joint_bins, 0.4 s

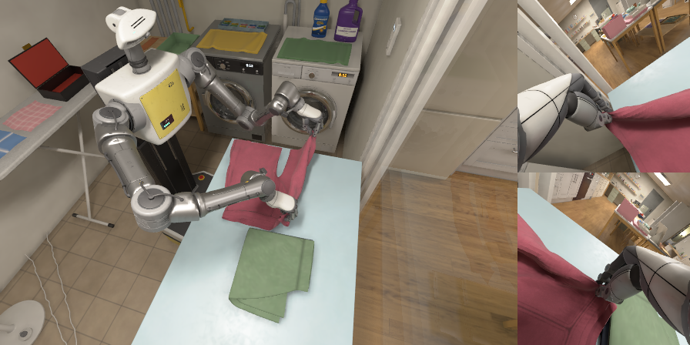R joints 77 48 -82 87 -130 50 -117, 719 -111 83, 9 2 -100, 98 18 9, 0, tips 17 39 135, 26 55 136, 5 57 137, -12 52 132. L joints 32 14 -6 113 0 -98 25, 679 279 169, 16 3 -99, -97 -18 -17, 0, tips 17 -41 135, 25 -55 136, 4 -53 135, -11 -51 132. Torso joints 694. Base. Camera 863 -573 986, -30 53 -80, 89 45 -4

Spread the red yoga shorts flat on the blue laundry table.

129 134 128 135 130 125 123 0 128 128 128 128 128 128 128 128 128 128 128 128 122 129 123 155 124 112 131 0 128 128 128 128 128 128 128 128 128 128 128 128 128 128 128 128
